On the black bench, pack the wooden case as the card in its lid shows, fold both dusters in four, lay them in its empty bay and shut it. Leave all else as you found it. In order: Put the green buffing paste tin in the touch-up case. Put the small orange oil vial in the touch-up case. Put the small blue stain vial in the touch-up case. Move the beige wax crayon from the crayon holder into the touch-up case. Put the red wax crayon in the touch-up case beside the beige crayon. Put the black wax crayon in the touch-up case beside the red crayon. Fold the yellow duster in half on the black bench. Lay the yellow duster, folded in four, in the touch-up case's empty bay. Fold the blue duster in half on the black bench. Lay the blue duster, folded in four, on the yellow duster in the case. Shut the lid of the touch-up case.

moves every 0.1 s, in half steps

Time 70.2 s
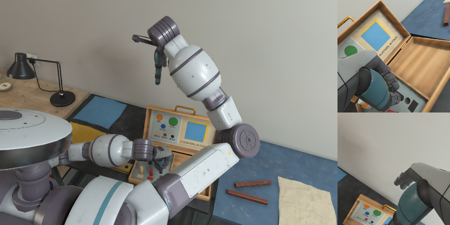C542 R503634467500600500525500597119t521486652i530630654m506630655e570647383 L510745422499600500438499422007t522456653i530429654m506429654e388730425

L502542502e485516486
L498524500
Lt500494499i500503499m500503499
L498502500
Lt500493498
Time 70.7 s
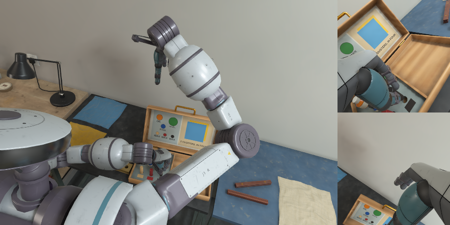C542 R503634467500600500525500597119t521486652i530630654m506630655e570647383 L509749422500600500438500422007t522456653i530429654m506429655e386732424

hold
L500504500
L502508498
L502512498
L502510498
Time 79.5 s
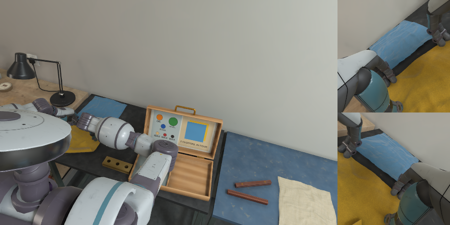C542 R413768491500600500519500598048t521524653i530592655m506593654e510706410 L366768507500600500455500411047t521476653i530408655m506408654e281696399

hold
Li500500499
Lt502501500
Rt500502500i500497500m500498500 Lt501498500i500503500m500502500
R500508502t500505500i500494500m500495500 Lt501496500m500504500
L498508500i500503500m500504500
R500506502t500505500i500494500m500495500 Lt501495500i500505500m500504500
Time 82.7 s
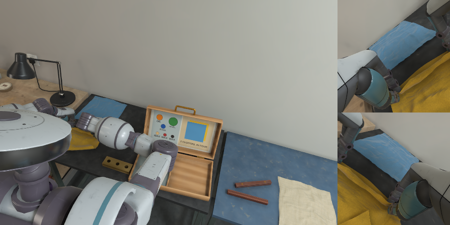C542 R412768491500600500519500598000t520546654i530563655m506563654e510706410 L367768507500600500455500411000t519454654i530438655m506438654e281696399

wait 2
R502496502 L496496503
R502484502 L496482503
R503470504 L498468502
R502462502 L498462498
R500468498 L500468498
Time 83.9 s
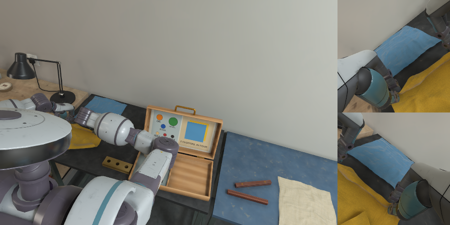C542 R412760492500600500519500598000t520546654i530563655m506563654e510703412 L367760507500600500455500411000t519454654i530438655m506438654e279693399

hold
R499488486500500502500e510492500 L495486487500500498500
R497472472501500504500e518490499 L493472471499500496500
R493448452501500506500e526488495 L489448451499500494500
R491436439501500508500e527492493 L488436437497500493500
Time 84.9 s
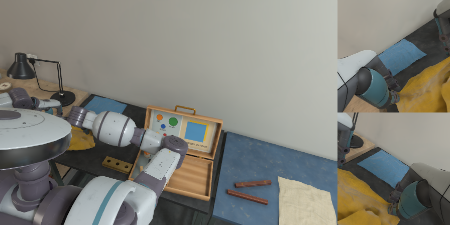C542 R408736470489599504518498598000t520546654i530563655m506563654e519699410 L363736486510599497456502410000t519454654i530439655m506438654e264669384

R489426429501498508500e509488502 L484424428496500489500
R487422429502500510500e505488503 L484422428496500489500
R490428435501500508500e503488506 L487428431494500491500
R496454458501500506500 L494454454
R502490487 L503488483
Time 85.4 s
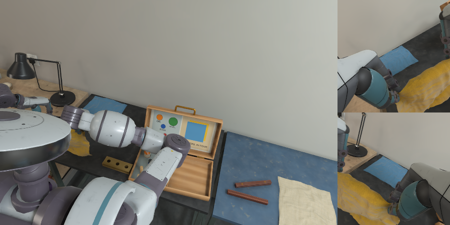C542 R405718454482598507518496598000t520546654i530563655m506563654e521696410 L360718469517598495456503410000t519455654i530439655m506438654e258646370

R508532523497500496500 L512530520498500500500
R513558550497500493500 L519556547501500504500
R518574562495500493500e509510492 L521574559501500506500
R518572564497500494500 L521574559503500507500
R519568559499500494500 L521570557503500507500
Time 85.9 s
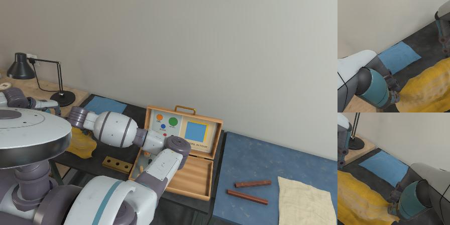C542 R409733466487599504518499598000t520546654i530563655m506563654e522699409 L364733481513599495456502410000t519454654i530439655m506438654e262663380

R518570556499498494500 L523570557503500507500
R519572558499500494500e497512494 L521572557503500507500
R518574562499500494500e493510497 L521574559503500507500
R518574562499500494500e490510500 L519574559503500507500
R517572560499500494500e486514501 L521572559503500507500e545564543
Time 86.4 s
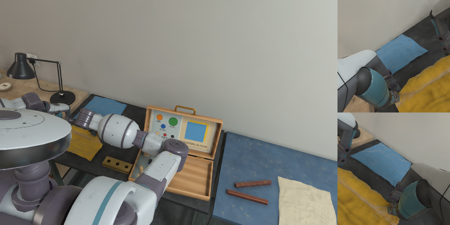C542 R414751480493600501518500598000t520546654i530563655m506563654e521702408 L369751495508600497456500410000t519454654i530439655m506438654e272684391

R519566558501500494500e484512501 L521566557503500507500
R517558556501500494500e482510503 L520558555505500507500
R516550552499500494500e480506504 L518550552503500507500
R513544548499500494500e481504506 L517544548503500507500
R512532544e483500505 L514530544503500506500
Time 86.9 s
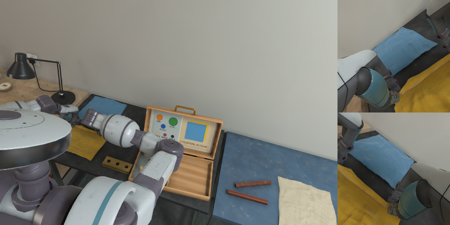C542 R418763492498600500518500598000t520546654i530563655m506563654e516704409 L374763507502600498456500410000t519454654i530439655m506438654e283697401

R511526537500500498500 L512528534503500506500
R506514521500500498500 L506514519
L501504508
hold
hold
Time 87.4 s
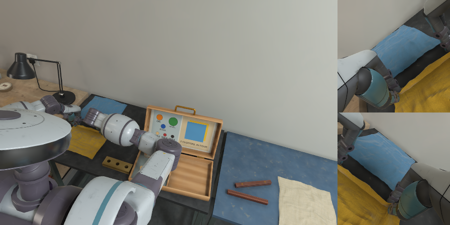C542 R420767497500600499518501598000t520546654i530563655m506563654e513704410 L375767512500600500456500410000t519454654i530439655m506438654e287700404

R502502500
hold
hold
R500502502
hold
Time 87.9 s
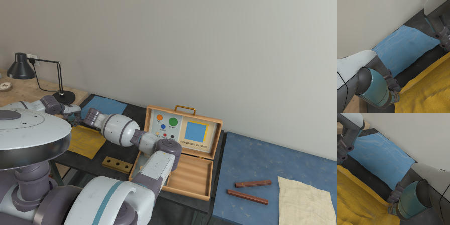C542 R420767498500600500518500598000t520546654i530563655m506563654e514704410 L375767512500600500456500410000t519454654i530439655m506438654e287700404

R502502500
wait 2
R500500500
L500500500
hold
Rt504529489i498481492m500493496 Lt505471488i498517492m501507496
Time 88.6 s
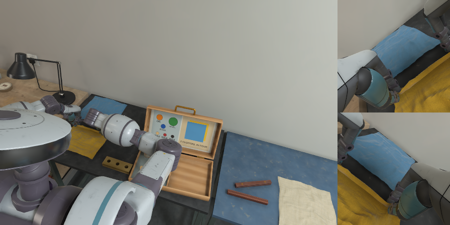C542 R420767497500600500518500598000t520546654i531563655m506563654e514704410 L375767512500600500456500410000t519454654i531439655m506438654e287700404

R500502502t503515494i499496498m500501498 L500502500t504485494i499504497m500498498
Rt501498498i498508499m500511500 L500504502t502501498i499487501m500488500
R500504500t501491500i497515500m500513501 Lt501507500i499484501m500486501
R500504502t502489501i498516500m500513501 L500502502t502510501i498485500m500486502
Ri500510500m500506500 L501502504i499492499m500494500
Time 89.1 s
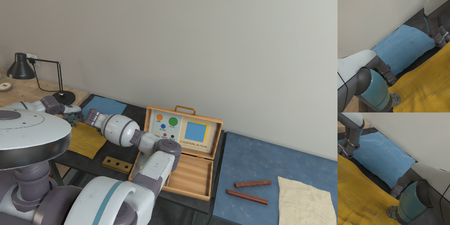C542 R420768498500600500518500598018t522539653i529578655m506577654e513704410 L375767512500600500456500410017t521460653i530423655m506422655e287700404

R501500506t500497500i500502500 L503502506t500503500i499498499m500499500
R503500507m500499500 L504502509i500501500
R504500511t499501500i500498500 L504500509
R504500511 L502500512
R502492510 L501492508
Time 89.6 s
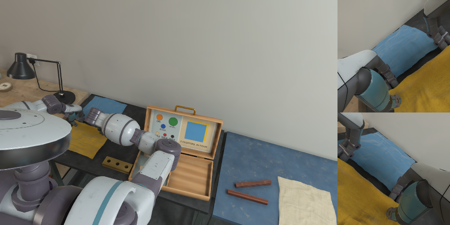C542 R421768500500600500518501598018t521539653i530577655m506577654e513704410 L376767515500600500456500410018t521461653i530423654m506423654e289701405

R501478504 L501478504
R500464500 L500464500
R500456498e510476508 L500454498
R502462500 L500462498
R500476500 L500478500
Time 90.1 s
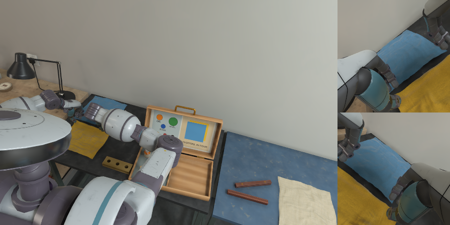C542 R421759500500600500518500598018t521539653i530577655m506577654e514700412 L376758515500600500456500410018t521461653i530423654m506423654e288698406

R500496500
hold
hold
hold
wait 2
R498498498
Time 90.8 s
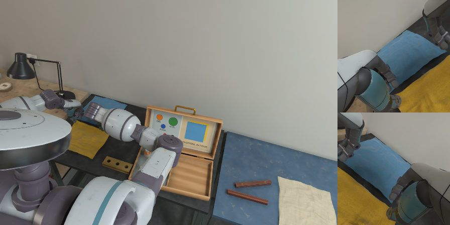C542 R421759500500600500518500598018t521539653i530577655m506577654e514700412 L376758515500600500456500410018t521461653i530423654m506423654e288698406

hold
hold
hold
R497506482t500498500i500501500m500502500 L497506482t500502500i500497500m500497500
R491512461t500495500i500505500m500505500 L491512463t500506500i500494500m500494500
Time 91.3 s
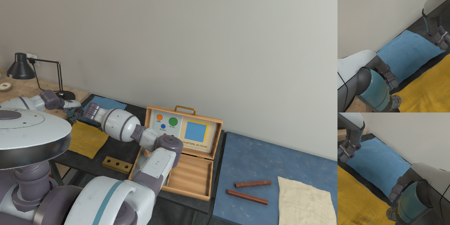C542 R420759498500600500518500598019t521538653i530578655m506578654e514700412 L376759513500600500456500410021t521462653i530421654m506421654e287698406

R484520438t500491500i500508500m500508500 L482520438t500509500i500491500m500491500
R483520428t500490500i500511500m500510500e513522483 L479520429t500511500i500490500m500489500
R484520434t500489500i500511500m500511500e512516486 L481520432t500511500i500489500m500489500
R489516449t500489500i500511500m500511500e508512490 L487516450t500512500i500489500m500489500
R493510475500500500500t501489500i500510500m500511500 L493510475t500510500i500490500m500491500
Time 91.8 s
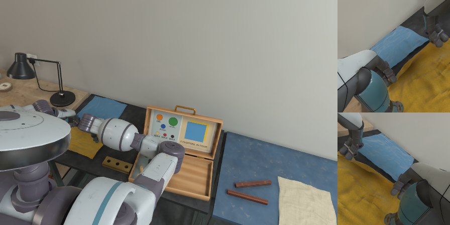C542 R416764483500600500518500598051t521523653i530594655m506594654e517705408 L371764498500600500456500410053t521478653i530405654m506405655e278694396

R498506490i500507500 Li500494500
L500500502
Rt500498500
hold
hold
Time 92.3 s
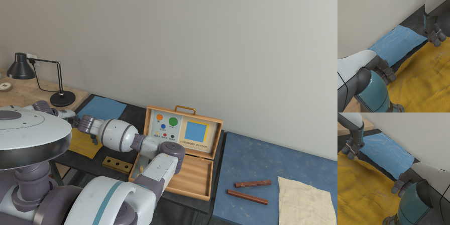C542 R416764483500600500518500598062t521517653i530599655m506599654e517706408 L371764498500600500456500410061t521483653i530401654m506401655e278694395

L498488500t500497500i500502500m500502500
L498476500t500498500i500501500m500501500
L497472496t501492500i500505500m500503500
L498480490t500499500i500501500m500501500
L497490486t500498500i500502500m500501500
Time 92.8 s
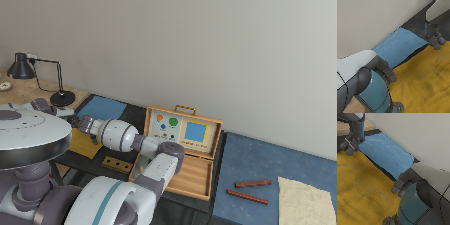C542 R416764483500600500518500598062t521517653i530599655m506599654e517705408 L371759497500600500456500410054t522478653i530404654m506403655e277692395

L498496488t500501500m500501500
L497500493
hold
hold
hold
R500504500 L501510504
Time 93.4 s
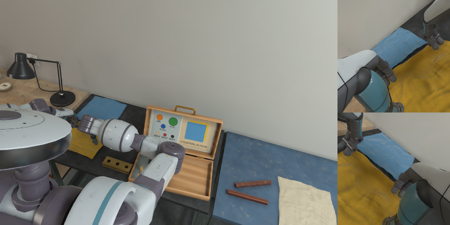C542 R416764483500600500518500598062t521517653i530599655m506599654e517706408 L371759495500600500456500410054t522479653i530405654m506404655e276691394

R499508496 L499526508500498500500
R497516494 L500540510
R499520496 L501542506
R500520500 L500534502
R500518500 L500526500
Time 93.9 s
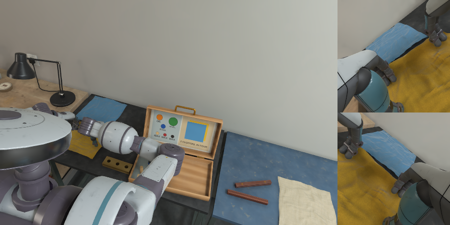C542 R416768482500600500518500598062t521517653i530599655m506599654e517707407 L370768497500600500456500410054t522479653i530405654m506404655e278695394

R500514500 L500518500
R500512500 L500514500
R500514500
L500514500
Lt500501501
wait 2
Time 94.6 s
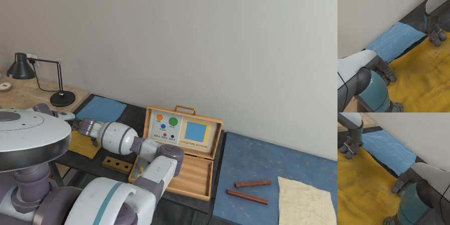C542 R416768482499600500518500598062t521517653i530599655m506600654e517708406 L371768497499600500457500410053t521479653i530405654m506405654e278696395

R500512500t500504500i500496500m500497500 L498512500t501498500i500503500m500503500
R500508500t500505500i500495500m500495500 L498508500t501495500i500505500m500505500
R500506500
Rt500505500i500495500m500496500 L500506502i500505500m500504500
Ri500495500m500496500 L500506502t501495500i500505500m500504500
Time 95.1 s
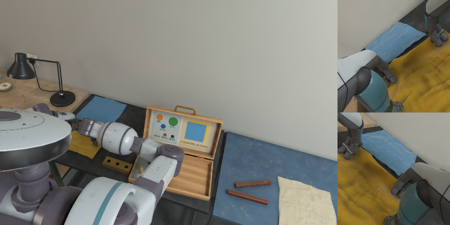C542 R416768482499600500518500598055t521520653i530595655m506595654e517708406 L371768497500600499457499410047t521477653i530410654m506410654e278696395

Rt501504500i500495500m500496500 L500504502i500505500m500504500
R502504502t501504500i500495500m500496500 Lt500495500i500505500m500504500
R502506502t501505500i500495500m500496500 Lt500495500i500505500m500504500
Rt500505500i500495500m500496500 L498506500t500495500i500505500m500504500
Rt500505500i500494500m500496500 Lt500494500i500505500m500504500
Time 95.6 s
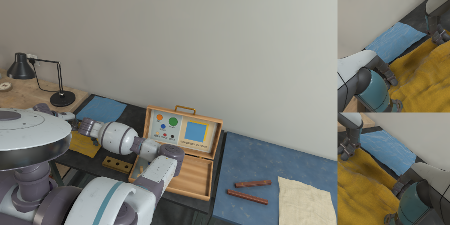C542 R416768482500600500518500598043t521524653i530587655m506588654e517708406 L371768497500600500456499410034t521472654i530418655m506416654e278695394

Rt500505500i500494500m500496501 Lt500494500i500505500m500504500
R500508502t500505500i500494500m500496501 L500508502t500494499i500505500m500504500
Rt500505500i500494500m500495500 Lt500494499i500505500m500504500
Rt500506500i500494500m500494500 Lt500494500i500505500m500504500
Rt500506500i500494500m500494500 Li500505500m500504500
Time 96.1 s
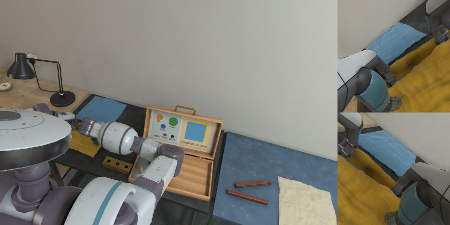C542 R416768482499600500518500598030t521529654i530578655m506580655e517708406 L371768497500600500456500410020t521465653i530425655m506423654e278696394

Rt500507500i500494500m500495500 Lt500496500i500505500m500504500
Rt500507500i500494500m500494500 Lt501494500i500505500m500504500
Rt500507500i500493500m500494500 Lt501494500i500506500m500504500
Rt501507500i500493500m500494500 Lt501494500i500506500m500504500
R500508502t501508499i500493499m500494499 Lt500493499i500506499m500504500
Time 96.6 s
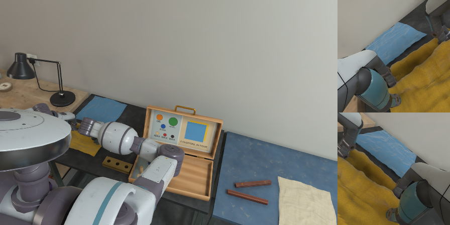C542 R416768482499600500518500598013t521537654i530569655m506572655e517708406 L371768497500600500456500410008t521460654i530433655m506429654e278696394

Rt501508499i500493499m500494499 Lt500493499i500506499m500504500
Rt500508499i500494499m500495500 L500506502t500493499i500506499m500504500
Ri500495500m500496501 Lm500505500
Rt500505500m500496500 Lt500499499m500505500
Rt500505500m500495500 L498508500m500505500
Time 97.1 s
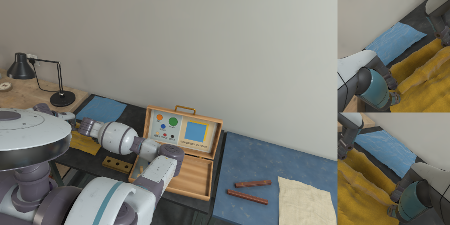C542 R416768482499600500518500598000t521543654i530563655m506564655e517708406 L371768497500600500456500410000t521457653i530438655m506436654e278696394

Rt501506499i500496499m500498499 Lm500505500
Rt502518494i499488495m500494497 Lt501488497i500507497m500502498
Rt503529489i499480492m501491495 Lt503477493i499513495m500504497
Rt504532487i499478490m501490495 Lt504468488i499519491m500506495
hold
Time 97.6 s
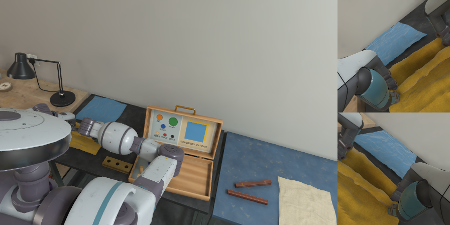C542 R416768482499600500518500598000t520545653i528563655m506560653e517708406 L371768497500600500456500410000t520455653i529438655m505439653e278696394

Lt504470488
Lm501506497
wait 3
R500496500 L498494502
R500482500 L500482502
R500468502 L500468502
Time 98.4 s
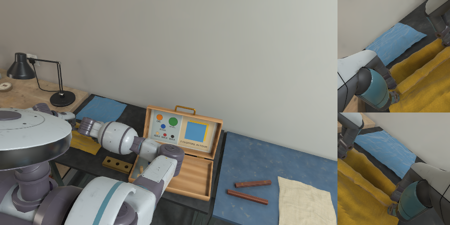C542 R416767482500600500518500598000t521545653i529562655m506560653e517708407 L371767497500600500456500410000t520454653i528437655m506439653e278695394

R500462502 L502462498
R498468498 L502468498
R498478498 L502478498
L500490500
R500498502
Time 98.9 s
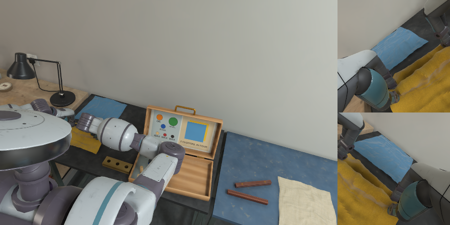C542 R416760482500600500518500598000t521545653i529562655m506560653e517706408 L371760497500600500456500410000t520454653i528437655m506439653e277692394

hold
hold
hold
R507484503e507484505 L509484502
R516462507 L518464507
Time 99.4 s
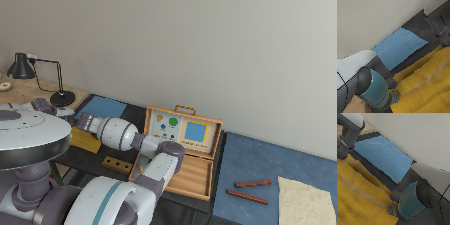C542 R416758483500600500518500598000t521545653i529562655m506560653e517705408 L372758497500600500456500410000t520454653i528437655m506439653e277692395

R525438512 L529438513
R530432511 L535432512500500500500
R533424514e526458509 L537424513
R533426512e526456509 L534426510
R519448494 L525448493
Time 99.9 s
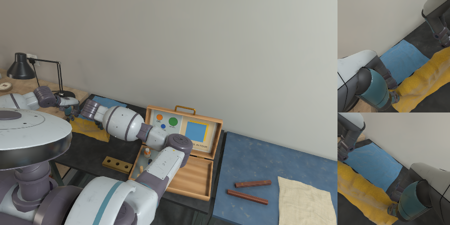C542 R424740486500600501518500598000t521545653i529562655m506560653e524695410 L380740500500600500456500410000t520454653i528437655m506439653e281692401

R507476470 L511478472500502500500
R494514446 L492514447
R481538430500500498500 L481538430
R474556424e495536485 L476554423
R472558426e493534485 L476558425
